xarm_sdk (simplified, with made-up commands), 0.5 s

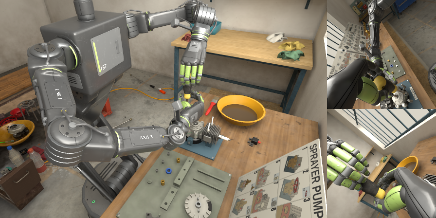R 418 38 1038, -61 79 0, 79 61 -1, 24, tips 15 27 125, 24 66 125, 6 66 125, -10 41 66, -22 39 60. L 412 43 1103, -1 0 -100, -6 100 0, 25, tips 15 -27 124, 21 -69 125, 4 -65 125, -13 -62 122, -28 -64 109. Base. Camera 645 -598 1476, -37 71 -60, 89 45 -2
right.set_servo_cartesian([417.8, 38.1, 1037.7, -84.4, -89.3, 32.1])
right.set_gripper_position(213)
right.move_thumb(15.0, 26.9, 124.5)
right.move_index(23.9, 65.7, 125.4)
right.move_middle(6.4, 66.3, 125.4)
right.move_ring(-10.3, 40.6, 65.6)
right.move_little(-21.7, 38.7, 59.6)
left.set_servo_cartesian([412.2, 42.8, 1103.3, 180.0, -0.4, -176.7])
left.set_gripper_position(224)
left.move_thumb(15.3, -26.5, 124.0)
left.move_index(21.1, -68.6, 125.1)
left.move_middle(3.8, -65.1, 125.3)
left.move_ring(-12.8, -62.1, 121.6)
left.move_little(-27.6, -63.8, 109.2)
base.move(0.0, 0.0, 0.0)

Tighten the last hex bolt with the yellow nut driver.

right.set_servo_cartesian([417.7, 38.0, 1037.8, -85.8, -89.3, 33.6])
right.set_gripper_position(41)
right.move_thumb(20.0, 68.6, 104.3)
right.move_index(20.7, 45.1, 117.1)
right.move_middle(5.1, 43.4, 115.1)
right.move_ring(-10.3, 40.5, 60.8)
right.move_little(-20.1, 39.3, 54.8)
left.set_servo_cartesian([412.3, 42.9, 1103.3, 180.0, -0.4, -176.7])
left.set_gripper_position(69)
left.move_thumb(18.2, -62.7, 109.4)
left.move_index(19.8, -47.5, 118.0)
left.move_middle(4.0, -53.2, 120.5)
left.move_ring(-12.8, -61.4, 121.6)
left.move_little(-27.6, -62.9, 109.3)
